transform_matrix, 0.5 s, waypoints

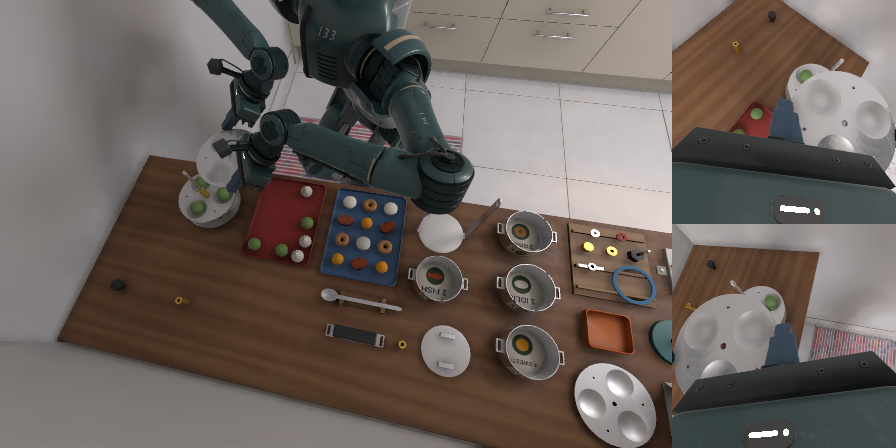R 412 33 233, 66 -26 -71, -36 -93 1, 0. L 475 201 234, 67 -21 -71, -32 -95 -2, 0. Base. Camera 428 633 833, -15 -34 -93, -84 53 -6
right matrix: 0.665 -0.356 0.656 0.412 -0.244 -0.934 -0.261 0.033 0.706 0.013 -0.708 0.233; gripper: 0.000
left matrix: 0.664 -0.322 0.674 0.475 -0.243 -0.947 -0.213 0.201 0.707 -0.022 -0.707 0.234; gripper: 0.000
base: 0.000 0.000 0.000

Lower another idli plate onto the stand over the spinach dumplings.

right matrix: 0.665 -0.342 0.664 0.414 -0.251 -0.940 -0.232 0.039 0.704 -0.013 -0.711 0.229
left matrix: 0.665 -0.345 0.662 0.471 -0.245 -0.938 -0.244 0.193 0.705 0.001 -0.709 0.228
